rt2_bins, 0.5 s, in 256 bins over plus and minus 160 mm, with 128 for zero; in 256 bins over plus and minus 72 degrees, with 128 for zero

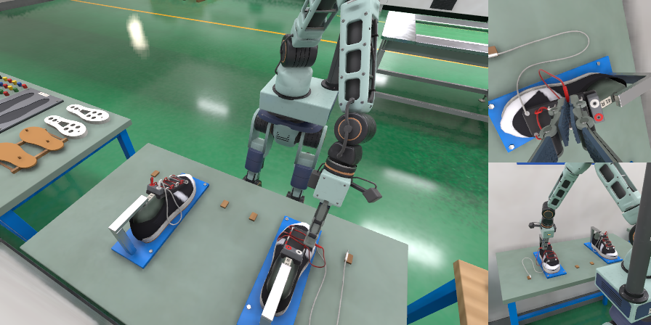R 556 237 152, 44 -1 -90, 90 -5 44, 4. Base. Camera 892 206 698, -64 -30 -71, -44 90 2

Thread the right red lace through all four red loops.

0 130 115 124 127 127 131 255 128 128 128
